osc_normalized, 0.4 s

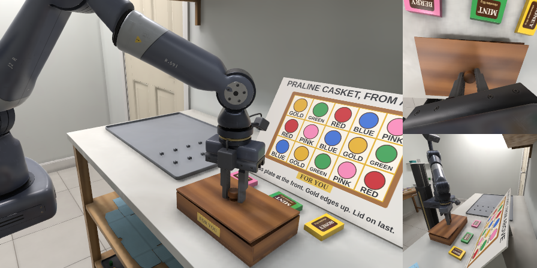R 419 -425 70, 2 -2 -100, 26 -96 2, 25. Base. Camera 9 -754 393, 65 68 -34, 72 -69 1

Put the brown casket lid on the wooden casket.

[0.005, -0.004, -0.015, 0.020, 0.027, 0.002, 0.65, 0.000, 0.000, 0.000]
